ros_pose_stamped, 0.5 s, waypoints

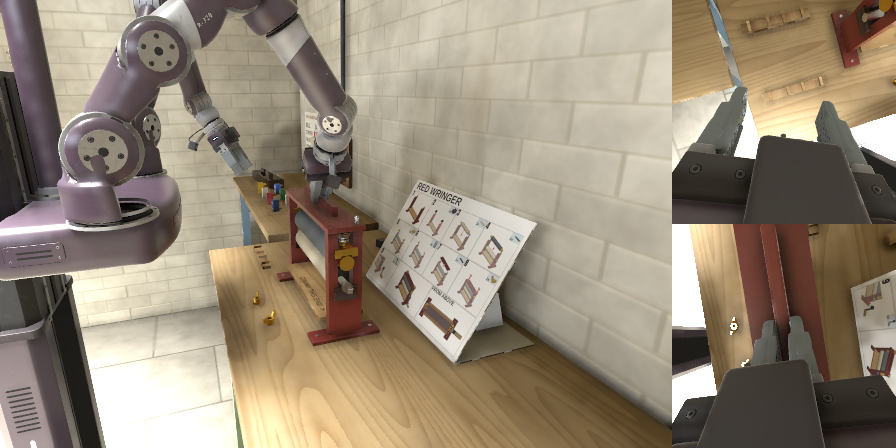R 453 4 268, -1 56 -83, 100 1 0, 14. L 329 399 275, 49 -23 -84, -43 -90 0, 72. Base. Camera 184 -898 499, 31 90 -30, 95 -32 -1
right_pose: {position: {x: 0.4527, y: 0.0039, z: 0.2677}, orientation: {x: -0.673, y: -0.679, z: -0.207, w: 0.209}}
right_gripper: {position: 0.0138}
left_pose: {position: {x: 0.3291, y: 0.3994, z: 0.2754}, orientation: {x: 0.936, y: -0.209, z: 0.275, w: 0.063}}
left_gripper: {position: 0.0716}
base: {forward: 0.0000, left: 0.0000, turn_left: 0.000}

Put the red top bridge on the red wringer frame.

right_pose: {position: {x: 0.4518, y: 0.0039, z: 0.2659}, orientation: {x: -0.673, y: -0.679, z: -0.206, w: 0.208}}
right_gripper: {position: 0.0398}
left_pose: {position: {x: 0.3288, y: 0.3993, z: 0.2755}, orientation: {x: 0.936, y: -0.209, z: 0.275, w: 0.062}}
